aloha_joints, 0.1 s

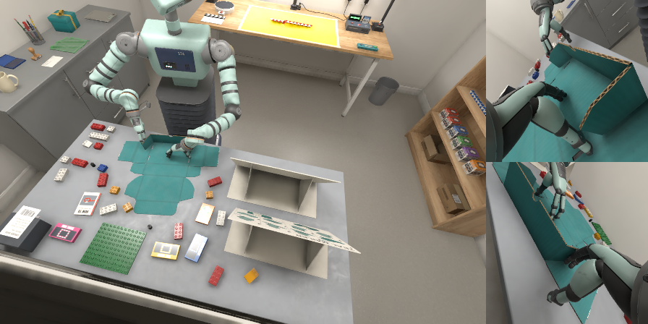R joints 33 50 -40 130 57 -94 74, 421 -145 834, 0 0 -100, 94 35 0, 57, tips 13 4 105, 18 74 106, 3 75 105. L joints 48 23 -27 82 98 -96 -23, 511 55 812, 1 -4 -100, -2 100 -4, 81, tips 12 12 103, 18 -90 104, 4 -89 104. Torso joints 220. Base. Camera 1166 348 1741, -57 3 -82, -5 100 7
[0.834, 0.409, -0.474, 1.431, 1.712, -1.675, -0.395, 1.00, 0.012, 0.012, 0.103, 0.018, -0.090, 0.104, 0.004, -0.089, 0.104, 0.582, 0.872, -0.703, 2.276, 1.001, -1.633, 1.293, 0.71, 0.013, 0.004, 0.105, 0.018, 0.074, 0.106, 0.003, 0.075, 0.105, 0.220, 0.000, 0.000, 0.000]

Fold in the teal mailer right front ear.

[0.834, 0.400, -0.484, 1.406, 1.697, -1.675, -0.405, 1.00, 0.014, 0.009, 0.104, 0.018, -0.089, 0.104, 0.004, -0.090, 0.106, 0.645, 0.724, -0.746, 2.268, 1.008, -1.953, 1.622, 0.72, 0.013, 0.004, 0.105, 0.018, 0.074, 0.106, 0.003, 0.075, 0.106, 0.219, 0.000, 0.000, 0.000]
